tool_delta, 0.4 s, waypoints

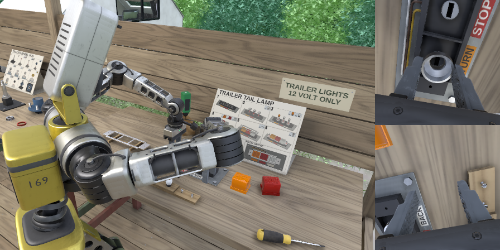R 101 620 828, 0 100 1, -51 1 -86, 54. L -36 637 1033, 0 100 0, -52 0 -86, 40. Base. Camera 1514, 1 44 90, 100 -3 0

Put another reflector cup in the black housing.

R500500500499500500500 L500499504500500500490 B500500500
